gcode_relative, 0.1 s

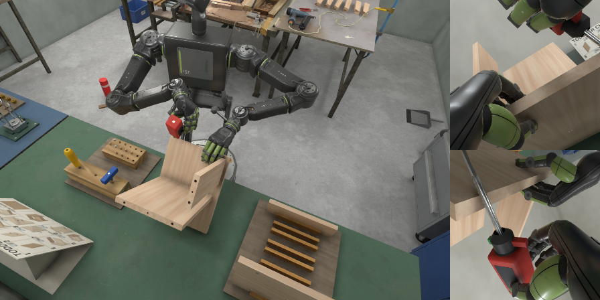R 503 48 1155, 95 -13 30, 22 93 -31, 37, tips 14 18 124, 22 70 125, 4 70 126, -13 66 121, -27 67 109. L 522 152 1023, 61 -31 -73, -71 18 -68, 11, tips 17 -34 123, 20 -60 125, 6 -60 125, -13 -59 121, -27 -59 109. Base. Camera 1086 289 1778, -63 -8 -77, -19 98 6

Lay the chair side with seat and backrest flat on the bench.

T1 G91 G1 X4.7 Y-19.7 Z7.5 A1.9 B3.1 C-1.4 S21.9
T2 G91 G1 X-14.1 Y3.1 Z-12.7 A-0.7 B-3.7 C0.1 S0.3
